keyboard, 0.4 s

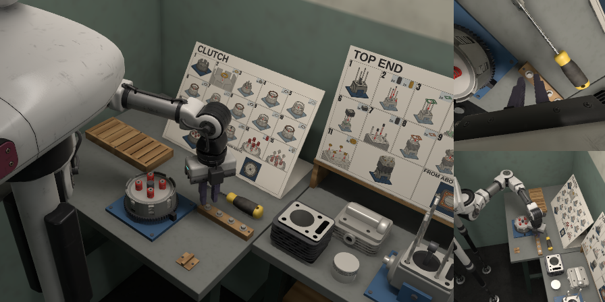R 5 789 875, 0 100 0, 93 1 38, 18. Base. Camera 1643, 4 59 80, 100 -6 0

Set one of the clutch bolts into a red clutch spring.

> f15 w1 q1 x3
